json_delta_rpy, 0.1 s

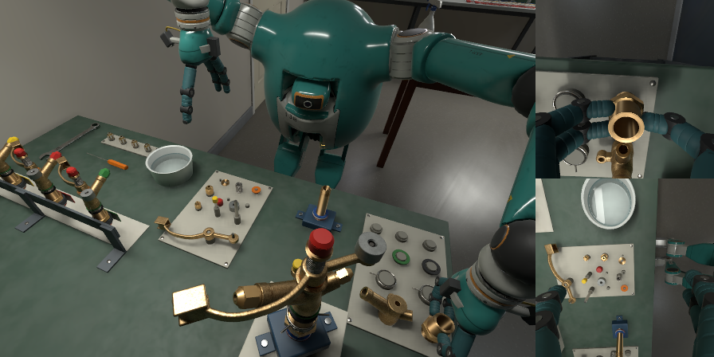R 418 -163 248, -1 0 -100, -100 -1 1, 126, tips 0 -75 146, 12 74 147, -12 74 147. L 614 389 39, 0 0 -100, 100 1 0, 24, tips 0 24 128, 12 -17 130, -12 -18 130. Base. Camera 881 174 537, -67 -27 -69, -39 92 2

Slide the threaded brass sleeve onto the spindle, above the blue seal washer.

{"left": {"grip": 0.07, "thumb": {"thumb_x": 0.0, "thumb_y": -1.4, "thumb_z": -0.7}, "index": {"index_x": 0.0, "index_y": 1.6, "index_z": -0.6}, "middle": {"middle_x": 0.0, "middle_y": 1.3, "middle_z": -0.5}}}
